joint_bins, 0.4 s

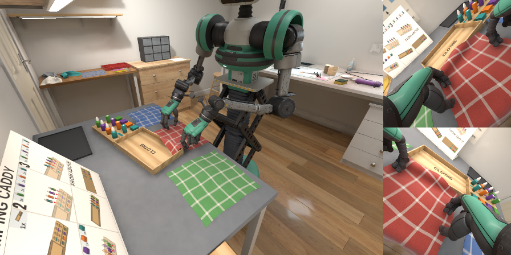R joints -2 27 -26 121 0 -70 39, 405 -139 18, 1 4 -100, 100 -2 1, 35, tips 15 22 124, 24 72 125, 6 72 126, -9 40 66, -21 39 59. L joints 5 13 -26 111 6 -68 14, 439 62 20, 0 -5 -100, -96 29 -1, 35, tips 15 -22 124, 23 -72 125, 6 -72 125, -10 -40 66, -22 -39 60. Torso joints 298. Base. Camera 882 557 512, -57 -63 -52, -74 68 -2

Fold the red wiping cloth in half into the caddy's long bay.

128 128 128 124 128 132 128 93 128 128 128 128 128 128 128 128 128 128 128 128 128 128 128 128 128 128 124 128 131 128 93 128 128 128 128 128 128 128 128 128 128 128 128 128 128 128 128 128 128 128
